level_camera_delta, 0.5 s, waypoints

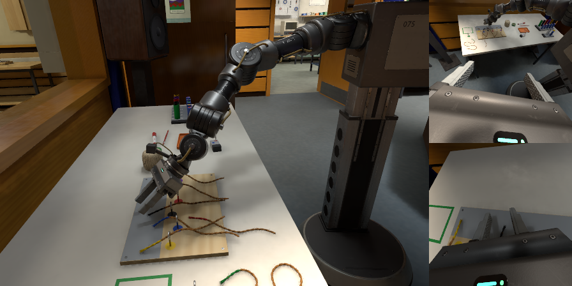R -207 443 585, -70 65 -30, -40 0 92, 40. L 711 35 509, -81 53 26, 34 7 94, 110. Camera 492, -1 42 91, 100 2 0

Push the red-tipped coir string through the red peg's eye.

R502484500500500500510 L500500500
